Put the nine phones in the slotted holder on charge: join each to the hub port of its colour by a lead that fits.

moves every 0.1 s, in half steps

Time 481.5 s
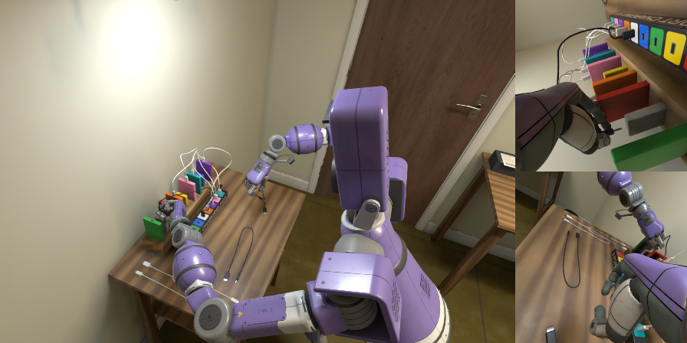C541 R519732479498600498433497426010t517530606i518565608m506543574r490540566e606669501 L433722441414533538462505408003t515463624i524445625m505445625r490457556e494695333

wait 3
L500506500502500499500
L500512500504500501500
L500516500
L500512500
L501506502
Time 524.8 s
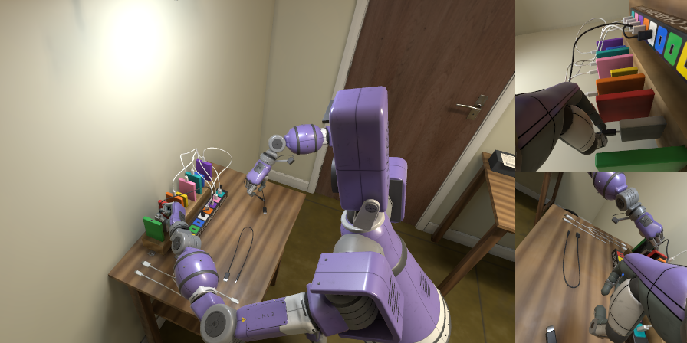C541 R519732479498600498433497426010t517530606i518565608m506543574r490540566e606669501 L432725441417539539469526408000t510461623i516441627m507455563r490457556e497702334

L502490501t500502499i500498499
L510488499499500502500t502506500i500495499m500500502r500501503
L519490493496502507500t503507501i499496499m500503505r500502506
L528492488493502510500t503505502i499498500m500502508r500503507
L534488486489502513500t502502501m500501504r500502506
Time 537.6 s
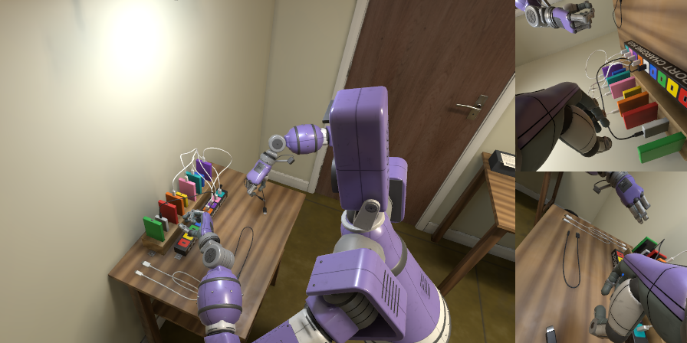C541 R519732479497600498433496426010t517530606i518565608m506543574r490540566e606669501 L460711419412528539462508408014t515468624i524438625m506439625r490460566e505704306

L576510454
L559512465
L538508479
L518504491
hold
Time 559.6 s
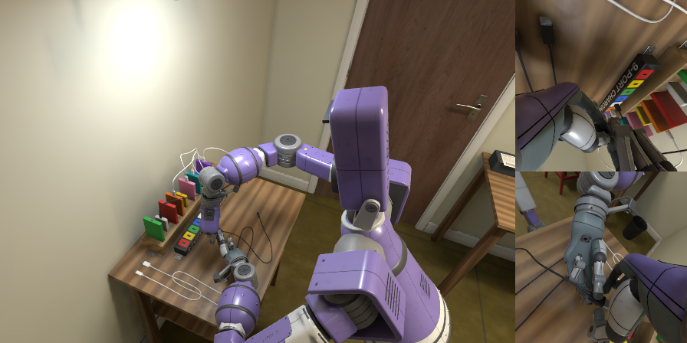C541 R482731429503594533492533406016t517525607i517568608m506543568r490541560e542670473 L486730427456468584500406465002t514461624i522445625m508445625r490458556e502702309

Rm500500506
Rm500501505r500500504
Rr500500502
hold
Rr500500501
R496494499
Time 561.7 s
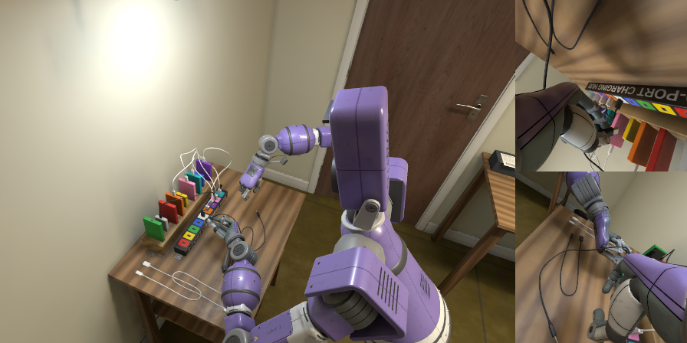C541 R515730475499600501438500422017t518525607i517569608m506544574r490540566e600670501 L476732442415492552459449425002t515461624i523445625m508445625r489457555e511718326

R533510534492516502500 L482498538527480449500
R513506517496506501500 L479500537525480449500
L478502533524480452500t506464481i492514493
L478506531523480456500
L477518527519486465500
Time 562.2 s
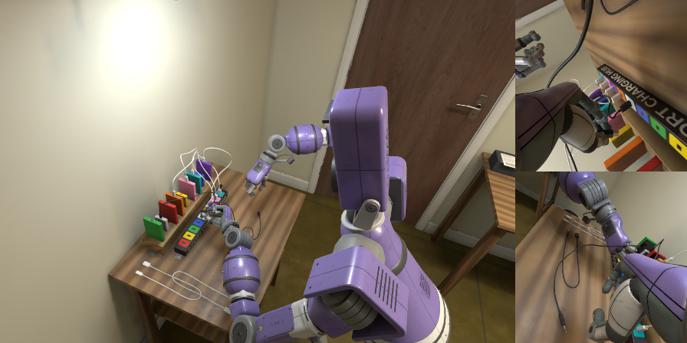C541 R519732480497600497433496426017t518525607i517569608m506544574r490540566e606670501 L470733451410521537460487409001t512461624i522447625m508443625r489457555e516722339

L477536521511492478500i497516492m496519490
L477546515504496491500
L480548510
L485536506
R500500500 L492520502
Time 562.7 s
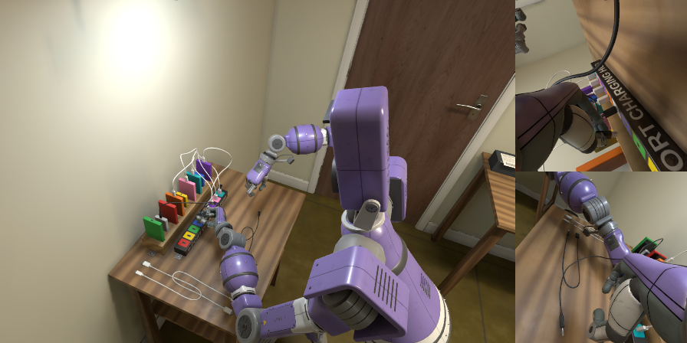C541 R519732479497600498433496426017t518525607i517569608m506544574r490540566e606670501 L465743454411528535463495407001t510462624i518447624m508444625r489457555e519724344

R500500500
hold
hold
hold
hold
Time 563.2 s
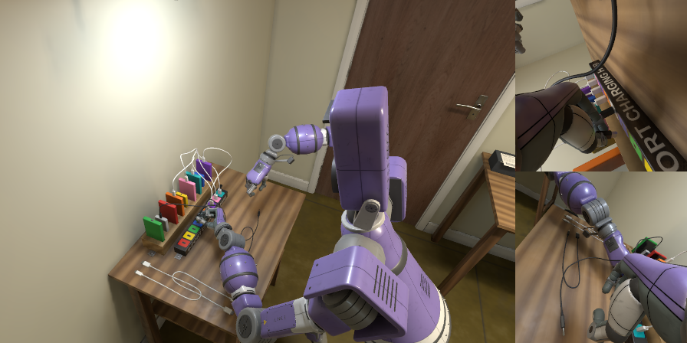C541 R519732479497600498433496426017t518525607i517569608m506544574r490540566e606670501 L465744454411528535462495407001t510462624i518447624m508444625r489457555e519724345

hold
hold
L499486502
L502472499
L519470493
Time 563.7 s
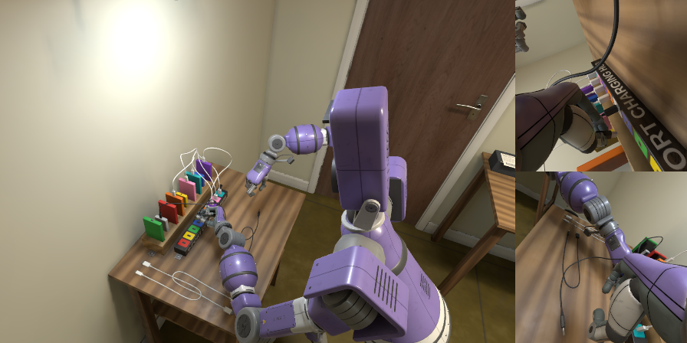C541 R519732479497600497433496426017t518525607i517569608m506544574r490540566e606670501 L465741454411528535462495407001t510462624i518447624m508444625r489457555e518723344

R497500497 L541478482
R485494483504494499500 L569484472
R469486465507486496500e457496502 L587486461499502504500
R446476442513476494500 L583490454493510519500
R431468426517470493500 L559490450487518535500
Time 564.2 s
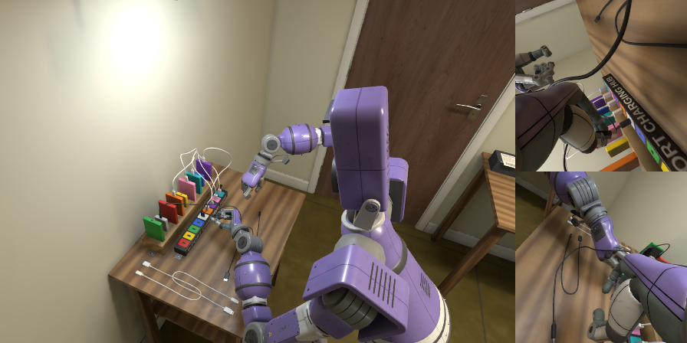C541 R513729473500600502440501420017t518525607i517569608m506544574r490540566e597669501 L482736447410524537460491409001t510462624i518447624m508444625r489457555e524728335

R422466414518464491500 L527492457481524545500
R417464411520462490500 L509494464479528550500
R414464408520462490500e358478455 L497496468477528552500
R418464409521462492500 L493496467477528550500
R421464410521462492500 L495494466477528550500
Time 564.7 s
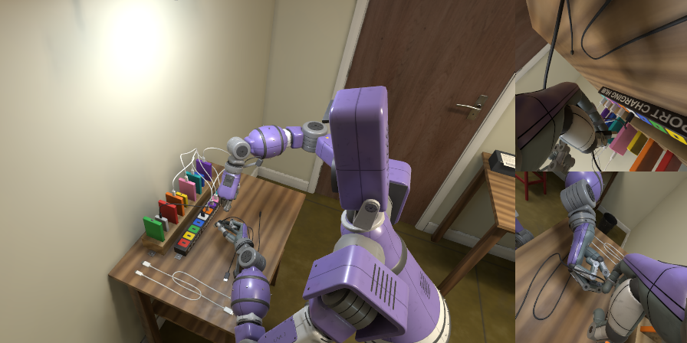C541 R493720452504598520469520407017t518525607i517569608m506544574r490540566e564666492 L485734438417496555452456424001t510462624i518447624m508444625r489457555e516721320

R426466415519466493500 L495494466477528552500
R442474433515474494500 L493494467477528552500
R457482450512480497500 L493492467477528550500
R476490474506488498500 L493492469478528548500
L494494473479526545500
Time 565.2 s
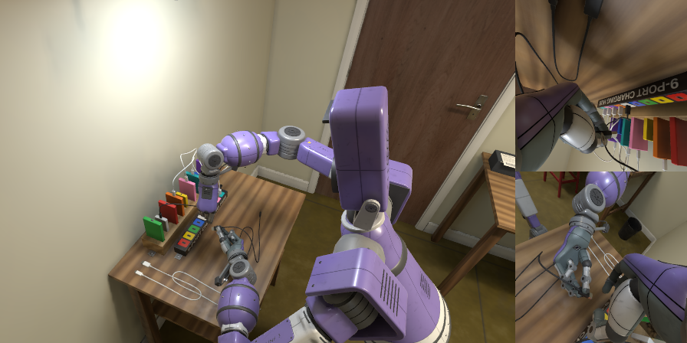C541 R479714436503595532491533406017t518525607i517569608m506544574r490540566e543662475 L485731430440476576463423447001t510462624i518447624m508444625r489457555e506707309

L494494479483520536500
L496494485489514526500
L497496490494508514500
hold
L500500500
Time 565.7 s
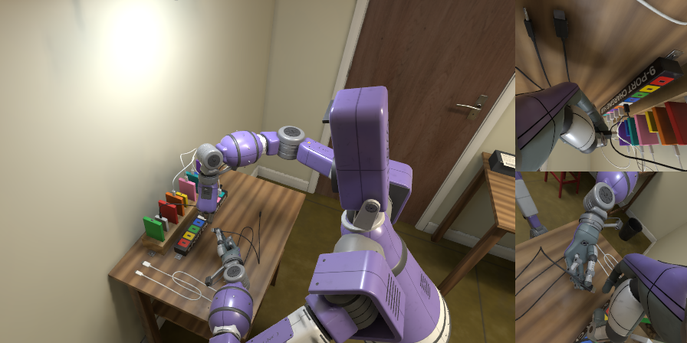C541 R479714436503595532491532406017t518525607i517569608m506544574r490540566e543662475 L484730427454473585475413459001t510462624i518447624m508444625r489457555e502699306

hold
hold
hold
R498514484e494498493
R493530469502498499500
R493548454
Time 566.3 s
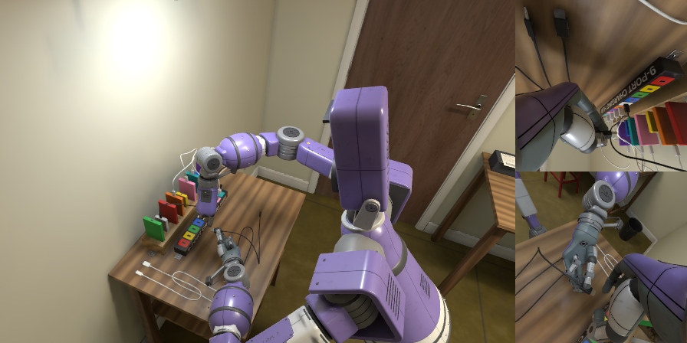C541 R479717434503595532492533406017t518525607i517569608m506544574r490540566e541662473 L485730427454473585475413458001t510462624i518447624m508444625r489457555e502699306

R495560454502498499500
R505556474
R512548499
R515536510500500500500
R513526509t500503500i500497500
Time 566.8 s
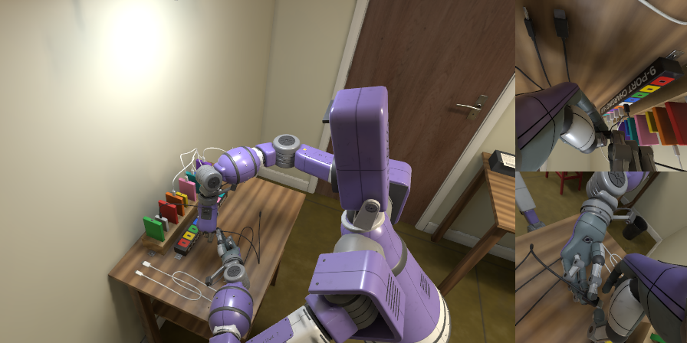C541 R480730429503594534493534406017t518525607i517569608m506544574r490540566e540669472 L485730427454473585475413458001t510462624i518447624m508444625r489457555e502699306

R509512504t500505500i501495500
Ri501495500
Rt500503500i501495500
Rt500502500i500495500
Ri500495500
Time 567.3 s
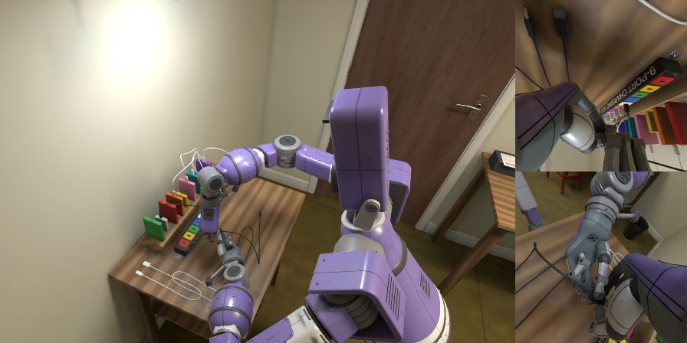C541 R481731429503594533493534406008t518530607i518562608m506544574r490540566e541670473 L484730427454473585475413458001t510462624i518447624m508444625r489457555e502699306

Rt500502500i500500499
Rt500503499i500501499
Rt500504500
Rt500504500
Rt501502498i501495498r500500499
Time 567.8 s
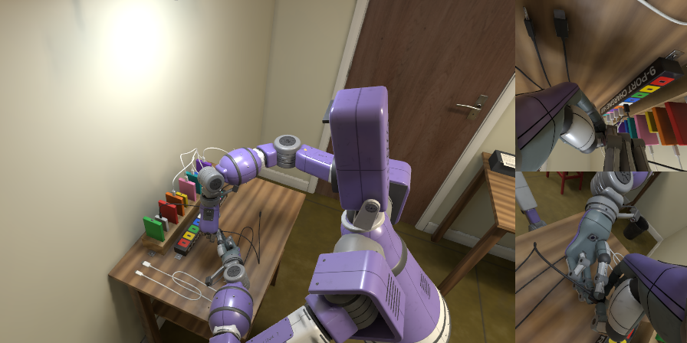C541 R481731429503594534493534406004t517534607i518563608m506544574r490540566e541670473 L484730427454473585475413458001t510462624i518447624m508444625r489457555e502699306

Rt501506496i502491496m500500497r500500497
Rt501510494i502487494
Ri502489494m500500497r500500497
Rt501512494i502488494m500500497r500500497
Rm500500497
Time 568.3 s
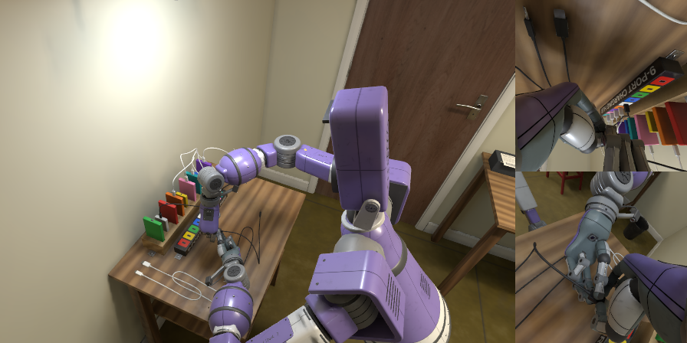C541 R481731429503594533493534406004t518534606i518561608m506544569r490541561e541670472 L484730427454473585475413458001t509462624i518447624m508444625r489457555e502699306

Rm500500497r500500497
Rm500500497 Lt507472487i502514494m497514493
Rm500500497r500501497 Lt502490497i501504498m499505498
Lt500501500i499500500m501500500
Rm500500497r500501498 Lt500501500i497499500m502499500
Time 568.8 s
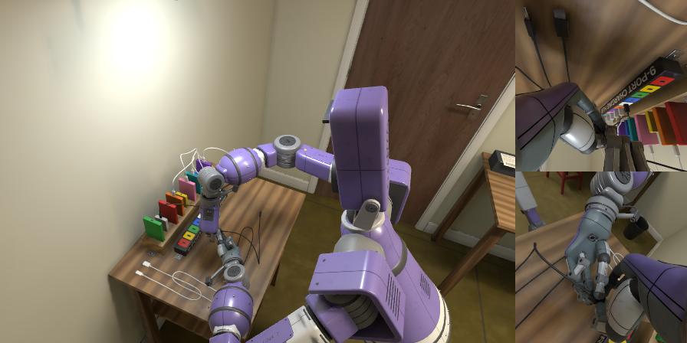C541 R481731429503594533493534406004t518534606i518561608m506544565r490542558e541670473 L485730427454473585475413458004t509464624i519446625m508443626r489457555e502699306

Lt500501500i499498500
Rm500501498r500501498 Lt501501500i499498500m500498499
Lt502506500i499494500m500495499r500501502
Lt505509500i501491501m500493500r501502506
Lt504507500i502492501m499494500r501503507
